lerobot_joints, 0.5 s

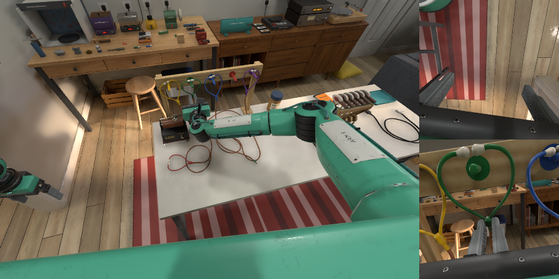R joints 71 15 -106 81 -26 -67 -68, 774 7 179, 99 11 -2, 12 -99 4, 10. L joints -21 71 8 107 69 -83 14, 407 562 75, 0 0 -100, 0 100 0, 110. Torso joints 701. Base. Head -6 52. Camera 130 -4 690, 61 -6 -79, -10 -99 0
{"right_j1.pos": 71.1, "right_j2.pos": 14.9, "right_j3.pos": -106.1, "right_j4.pos": 80.5, "right_j5.pos": -25.6, "right_j6.pos": -66.7, "right_j7.pos": -67.6, "right_grip.pos": 9, "left_j1.pos": -20.7, "left_j2.pos": 70.8, "left_j3.pos": 8.1, "left_j4.pos": 107.2, "left_j5.pos": 68.7, "left_j6.pos": -82.8, "left_j7.pos": 13.7, "left_grip.pos": 100, "t1.pos": 700.7, "forward.pos": 0.0, "left.pos": 0.0, "turn_left.pos": 0.0, "pan.pos": -5.7, "tilt.pos": 51.9}

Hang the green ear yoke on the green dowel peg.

{"right_j1.pos": 74.5, "right_j2.pos": 16.2, "right_j3.pos": -104.2, "right_j4.pos": 84.0, "right_j5.pos": -3.0, "right_j6.pos": -61.9, "right_j7.pos": -79.9, "right_grip.pos": 0, "left_j1.pos": -20.1, "left_j2.pos": 70.8, "left_j3.pos": 7.6, "left_j4.pos": 107.0, "left_j5.pos": 68.7, "left_j6.pos": -82.8, "left_j7.pos": 13.7, "left_grip.pos": 100, "t1.pos": 700.9, "forward.pos": 0.0, "left.pos": 0.0, "turn_left.pos": 0.0, "pan.pos": -5.6, "tilt.pos": 52.0}
